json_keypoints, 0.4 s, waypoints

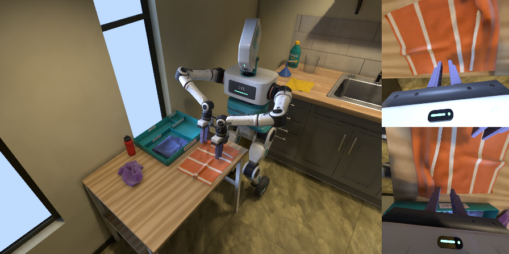R 443 -98 67, 24 1 -97, 97 3 24, 32. L 506 72 69, 15 0 -99, -99 -2 -15, 20. Base. Camera 1356 675 1132, -56 -55 -62, -65 75 -7
{"right": {"points": [414.9, -98.5, 183.8, 418.2, -98.3, 61.0, 468.8, -96.9, 73.5]}, "left": {"points": [488.5, 71.5, 187.4, 486.7, 71.5, 65.8, 526.1, 72.3, 71.7]}, "base": [0.0, 0.0, 0.000]}

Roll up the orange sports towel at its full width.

{"right": {"points": [460.1, -96.5, 182.8, 462.9, -97.1, 60.0, 513.6, -95.2, 72.3]}, "left": {"points": [512.7, 76.2, 185.9, 507.9, 76.2, 63.9, 553.2, 77.5, 70.7]}}
